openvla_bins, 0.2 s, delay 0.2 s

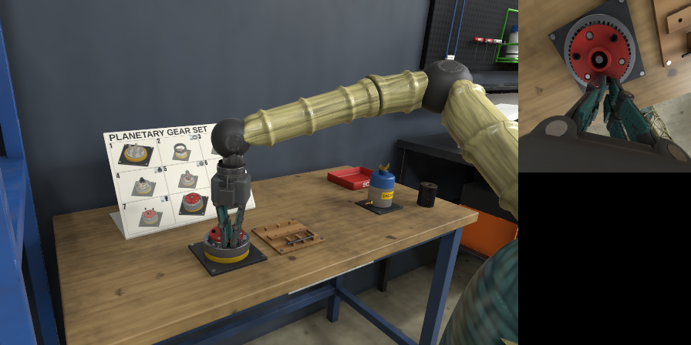R -66 146 821, -3 95 31, 99 8 -14, 9. Base. Camera 473, 3 -95 -31

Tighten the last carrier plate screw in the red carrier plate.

135 128 130 130 52 103 54 128 128 128
